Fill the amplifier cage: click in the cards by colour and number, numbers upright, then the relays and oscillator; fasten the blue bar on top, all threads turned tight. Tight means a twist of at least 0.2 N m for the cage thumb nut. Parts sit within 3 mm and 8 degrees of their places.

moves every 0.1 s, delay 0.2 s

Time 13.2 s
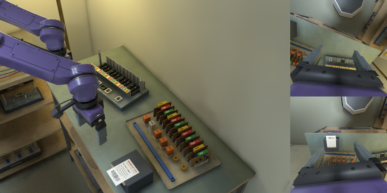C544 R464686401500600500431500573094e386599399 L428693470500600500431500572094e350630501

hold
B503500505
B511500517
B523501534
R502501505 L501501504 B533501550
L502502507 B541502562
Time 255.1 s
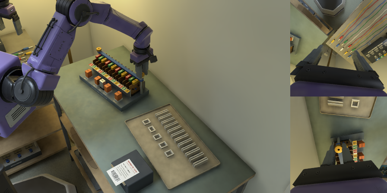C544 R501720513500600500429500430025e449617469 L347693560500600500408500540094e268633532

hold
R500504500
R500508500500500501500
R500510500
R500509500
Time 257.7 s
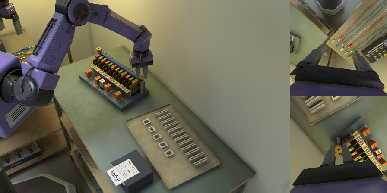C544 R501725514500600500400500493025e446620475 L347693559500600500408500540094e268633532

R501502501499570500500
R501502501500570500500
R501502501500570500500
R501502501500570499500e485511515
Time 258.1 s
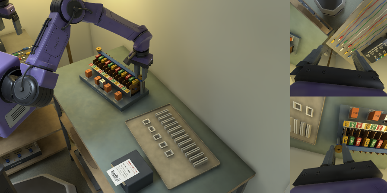C544 R501725514499600500423500564025e441622480 L347693559500600500408500540094e268633532

R501502501500570500500
R501502501500570499500
R502502500500570500500
R502502500500570500500e489511512
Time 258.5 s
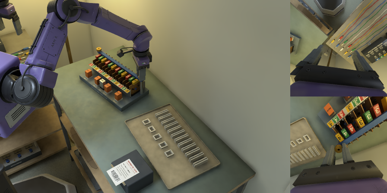C544 R500725514500600500488500599025e437625484 L347693559500600500408500540094e268634532

R502502500500570500500
R501502500499570500500
R501502500499570500500
R501502500499570500500
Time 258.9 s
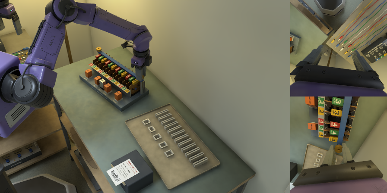C544 R500725514500600500560500580025e433628487 L347693559500600500408500540094e268633532

R501502499499566500500e493510508
R501502499499549500500
hold
hold
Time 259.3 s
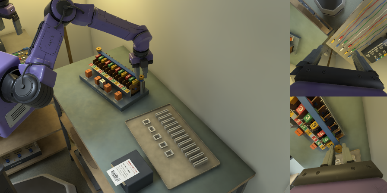C544 R501725514500600500597500522025e431630489 L347693559500600500408500540094e268633532

R501502499500504500500
hold
hold
hold
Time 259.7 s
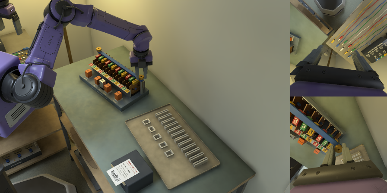C544 R501725514500600500599500512025e431631489 L347693559500600500408500540094e268633532

R501500500
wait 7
R501501499500477500510
R501502499500454500508
R500502499500435500500e506494495
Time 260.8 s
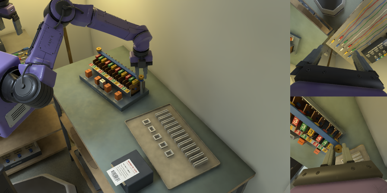C544 R501725514500600500599500516035e431631489 L347693559500600500408500540094e268633532

R500502500500427500500
R499500500500425500500
R500500500500424500500e508492492
R500500500500424500500
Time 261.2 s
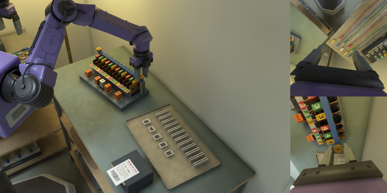C544 R501726514500600500562500578033e433628487 L347693559500600500408500540094e268633532

R500500499500424500500
R500500500500424500500
R500500500500425500500e512491489
R500500500500425500500
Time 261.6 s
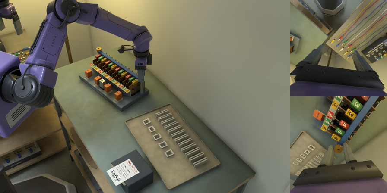C544 R501726514500600500484500599033e437625484 L347693559500600500408500540094e268633532

R500499500500424500500
R500499500500424500500e514491486
R500499500500424500500
R500500500500424500500
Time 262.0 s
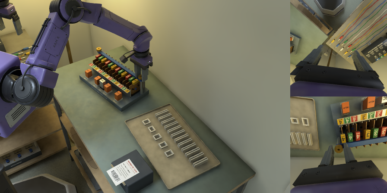C544 R501725514500600500417500555033e441622480 L347693560500600500408500540094e268633532

R500500500500424500500
R500500500500425500500e518494483
R500500500500425500500
R500500500500425500500
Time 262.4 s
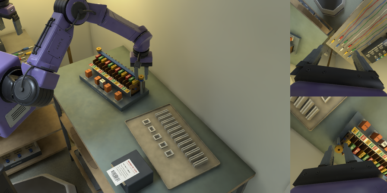C544 R501725514500600500403500476033e447620474 L347693559500600500408500540094e268633532

R500500500500424500500
R500499500500424500500e521498479
R500500500500424500500
R500500500500425500500
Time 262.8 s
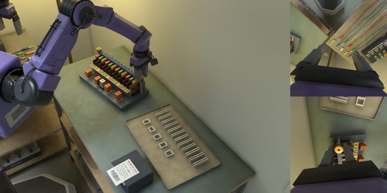C544 R501726514500600500452500412033e453619468 L347693559500600500408500540094e268633532

R500500500500425500500
R500500500500425500500e523505477
R500499500501424501500
R500500500500424501500
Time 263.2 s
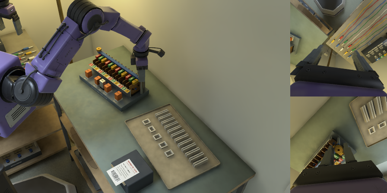C544 R501726514500600499532499405033e461619461 L347693559500600500408500540094e268633532

R500500500500432501488e534518465
R500500500500471500500e528517471
R501500500501516500500
R501500500501551500500
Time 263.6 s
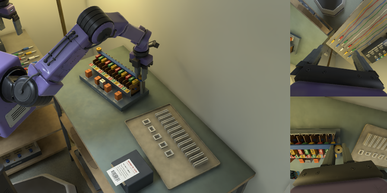C544 R501726514500600499587500450025e470624452 L347693560500600500408500540094e268633532

R501500500500568500494
R500500500500575500500
R501500500500576499500
R501500500500576499500
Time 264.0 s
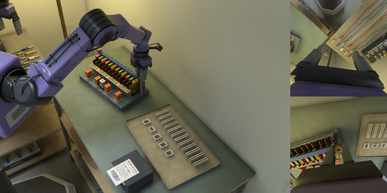C544 R501726514499600500542500409025e467622454 L347693559500600500408500540094e268633532

R501500500499576500500
R501500500499576500500
R501500500499576500500
R501500500499575499500
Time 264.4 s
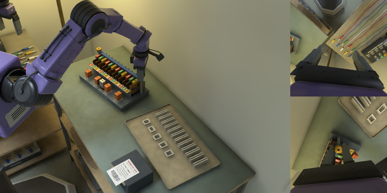C544 R501726514499600500461500408025e460619461 L347693559500600500408500540094e268633532

R501500500499575500500
R501500500499576500500e475501525
R501500500499576500500
R501500500499576500500
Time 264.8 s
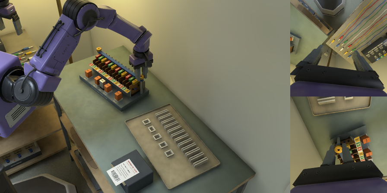C544 R501726514500600500406500466025e453619468 L347693559500600500408500540094e268633532

R501500500499575500500
R501500500500575500500
R501500500500575500500
R501500500500576500500e480509519
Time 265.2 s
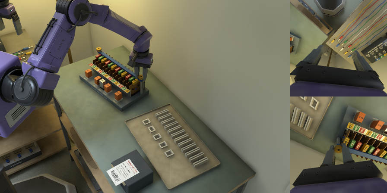C544 R501726514499600500411500546025e446620475 L347693559500600500408500540094e268633532

R501500500499576500500
R501500500499576500500
R501500500499575500500
R501500500499575499500
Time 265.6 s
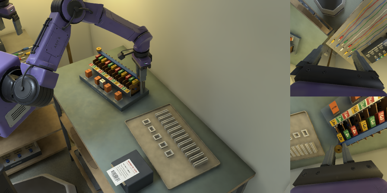C544 R501726514499600500474500597025e441623481 L347693559500600500408500540094e268633532

R501500500499576499500
R501500500499576499500e485511513
R501500500500576499500
R501500500500576500500
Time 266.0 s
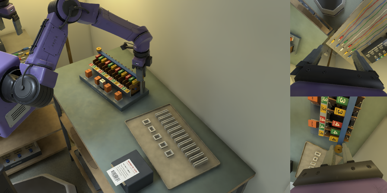C544 R501726514500600500554500584025e436626484 L347693559500600500408500540094e268633532

R501500500500572500500
R501500500500553500500e492508507
hold
hold
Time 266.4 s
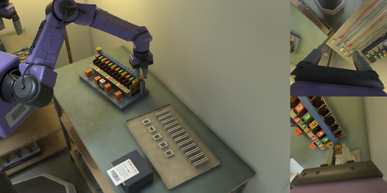C544 R501726514500600500597500523025e433629487 L347693559500600500408500540094e268633532

hold
hold
hold
R501500500500477500510
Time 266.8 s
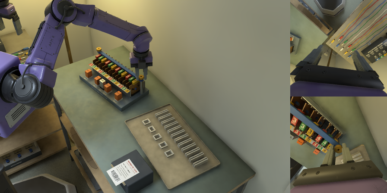C544 R501726514500600500599500512025e433629488 L347693559500600500408500540094e268633532

R501500500500454500508
R501500500500434500500
R501500500500426500500e509491492
R501500500500424500500
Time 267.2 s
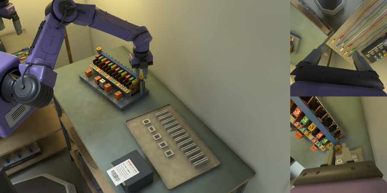C544 R501726514500600500589500546025e434628487 L347693559500600500408500540094e268633532

R500500500500423500500
R499500500500424500500
R499500500500424500500e512491488
R500500500500424500500
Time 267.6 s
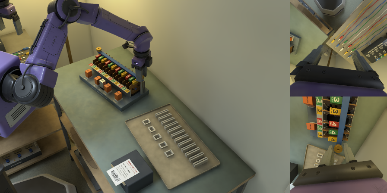C544 R501726514500600500526500597033e438625483 L347693560500600500408500540094e268633532

R500500500500424500500
R500500500500424500500
R500499500500424500500
R500500499500425500500e516493484
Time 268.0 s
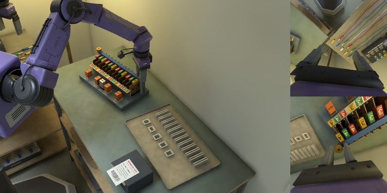C544 R501726514500600500446500584033e442622479 L347693560500600500408500540094e268633532

R500499500500425500500
R500500500500425500500
R500500500500424500500
R500500500500424500500
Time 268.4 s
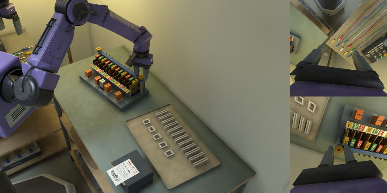C544 R501726514500600500402500518033e448620474 L347693559500600500408500540094e268633532

R500499500500424500500
R500499500500424500500e521499479
R500500500500425500500
R500500500500425500500
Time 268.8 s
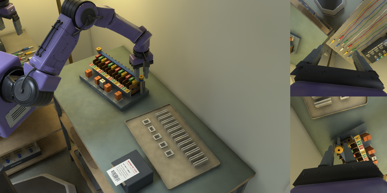C544 R501726514500600500421500439033e455619467 L347693559500600500408500540094e268633532

R499500500500425500500
R500500500500424501500
R500499500500424501500
R500500501501425500500e522510477
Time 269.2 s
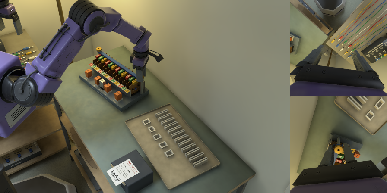C544 R501726514500600499492499400033e462620459 L347693559500600500408500540094e268633532

R500500500501425500500
R500500500501425500500
R500500500500432500488
R500500500500470500500e512508488
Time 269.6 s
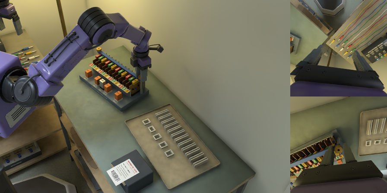C544 R501726514500600500568500426033e469624452 L347693559500600500408500540094e268633532

R500500500500515500500
R500500500500551500500
R500500500500568500500
R500500500500574500496
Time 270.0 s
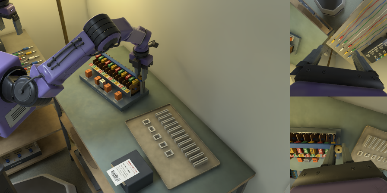C544 R501726514500600500574500433024e471624451 L347693559500600500408500540094e268633532

R500500500500575500500
R500500500500576500500
R500500500500576500500
R500500500499576500500
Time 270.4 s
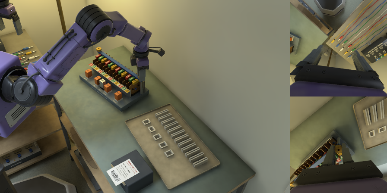C544 R501726514500600500502500400024e464621457 L347693559500600500408500540094e268633532

R500500500499575500500
R500500500499575500500e474498526
R501500500499575500500
R501500500499576500500
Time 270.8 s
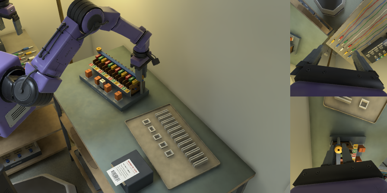C544 R501726514500600500428500431024e457619465 L347693559500600500408500540094e268633532

R501500500499576500500
R501499500499576500500
R501499500500575500500
R501499500500575500500
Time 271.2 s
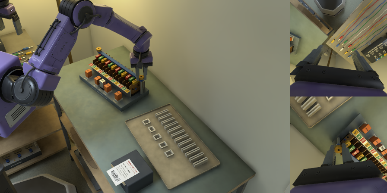C544 R501726514499600500400499507024e450619472 L347693559500600500408500540094e268633532

R501499500500575499500e479508520
R501499500499576499500
R501499500499576500500
R501499500499576500500
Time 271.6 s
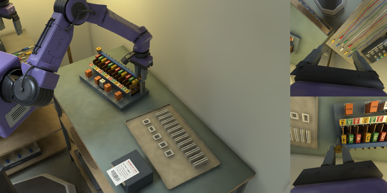C544 R501726514499600500438499578024e443621478 L347693559500600500408500540094e268633532

R501499500499575500500
R501499500499575499500e484510515
R501499500499575499500
R501499500499576499500
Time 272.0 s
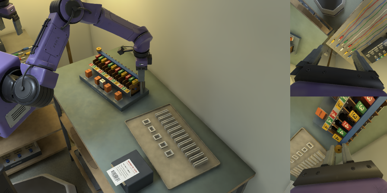C544 R501726514499600500515500599024e439624482 L347693559500600500408500540094e268633532

R501499500500576499500e487510512
R501499500500576499500
R501499500500572500500
R501499500500552500500
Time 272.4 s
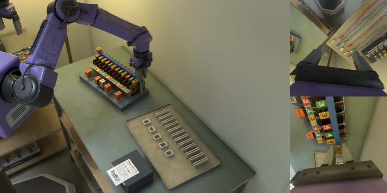C544 R501726514499600500583500555024e435627486 L347693559500600500408500540094e268633532

R501499500500530500500
hold
hold
hold
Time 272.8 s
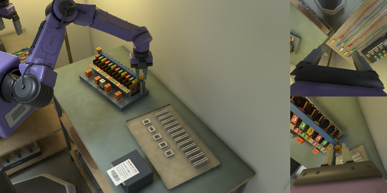C544 R501726514500600500599500513024e433629487 L347693559500600500408500540094e268633532

hold
R501499500500477500510e500499499
R501499500500454500500
R500500499500434500500
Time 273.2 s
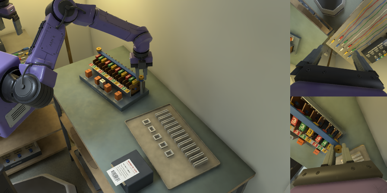C544 R501726514500600500599500516033e433629487 L347693559500600500408500540094e268633532

R500500499500427500500
R499500499500425500500e509491491
R500500500500425500500
R500500500500424500500
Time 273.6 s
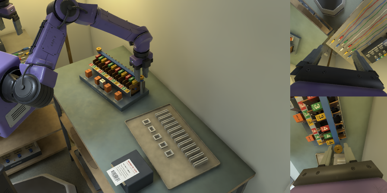C544 R501726514500600500562500578034e436626485 L347693559500600500408500540094e268633532

R500500500500424500500
R500499500500424500500
R500500500500424500500e514491486
R500499500500424500500
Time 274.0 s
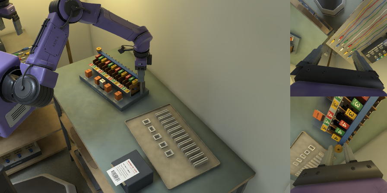C544 R501726514500600500495500600034e439624482 L347693560500600500408500540094e268633532

R500500500500424500500
R500500500500425500500
R500500500500425500500e517494482
R500500500500425500500
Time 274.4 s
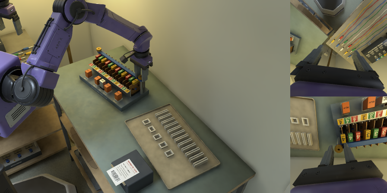C544 R501726514500600500417500555034e445621476 L347693559500600500408500540094e268633532

R500499500500424500500
R500499500500424500500
R500499500500424500500e521497479
R500500500500425501500
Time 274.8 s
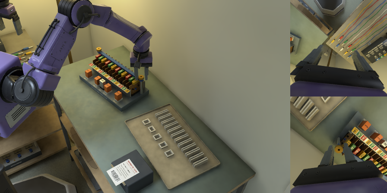C544 R501726514500600500403500476034e452619470 L347693559500600500408500540094e268634532

R500500500500425501500
R500500500500425500500
R500500500501424500500
R500500500501424500500e522506477
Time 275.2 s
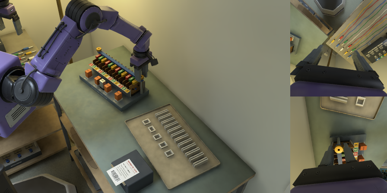C544 R501726514500600499452499412034e459619463 L347693559500600500408500540094e268633532

R500499500501424500500
R500500500500425500500
R500500500500425500500
R500500500500425500500
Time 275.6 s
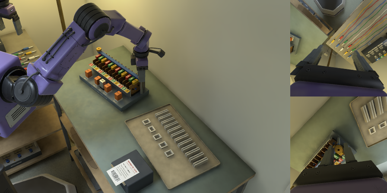C544 R501726514500600500533500405034e466622455 L347693559500600500408500540094e268633532

R501500500500432500488
R500500500500470500500
R500500500500515500500
R500500500500551500496
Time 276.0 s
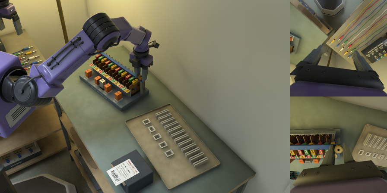C544 R501726514500600500587500450024e472626449 L347693559500600500408500540094e268633532

R500500500500568500500
R500500500500574500500
R500500500500576500500
R500500500500576500500
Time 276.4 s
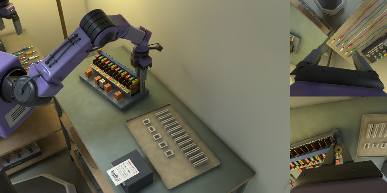C544 R501726514499600500542500409024e468622454 L347693559500600500408500540094e268633532

R500500500499576499500e473491527
R500500500499575499500
R500500500499575500500
R500499500499575500500
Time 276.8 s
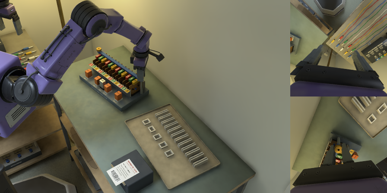C544 R501726514500600500461500408024e460619462 L347693559500600500408500540094e268633532

R500499500499576500500
R500499500499576500500e475502525
R501499500499576500500
R501499500499575500500
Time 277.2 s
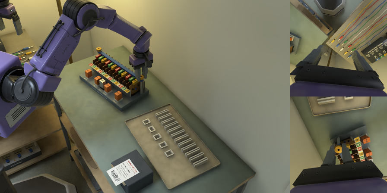C544 R501726514499600500406500466024e453619469 L347693559500600500408500540094e268633532

R501499500499575500500
R501499500500575499500
R501499500500576499500
R501499500500576499500e480508519
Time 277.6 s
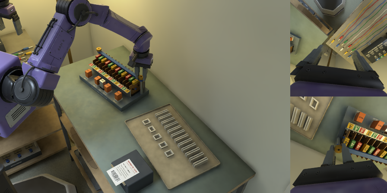C544 R501726514499600500411499546024e446620475 L347693559500600500408500540094e268633532

R501499500499576499500
R501499500499575499500
R501499500499575500500
R501499500500575499500
